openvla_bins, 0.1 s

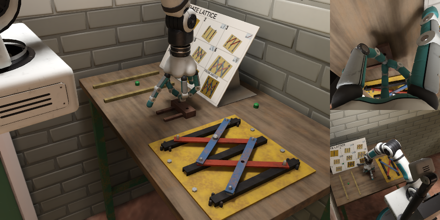R 48 -40 981, 1 85 52, 74 34 -58, 10, tips 0 -13 131, 104 -34 136, 8 10 132, -8 11 131, -104 -34 136. Base. Camera 512, 0 -86 -52

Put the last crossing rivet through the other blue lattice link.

133 127 115 128 130 129 0 128 128 128 127 128 129 128 128 128 128 128 128 129 128 129 128 128 128
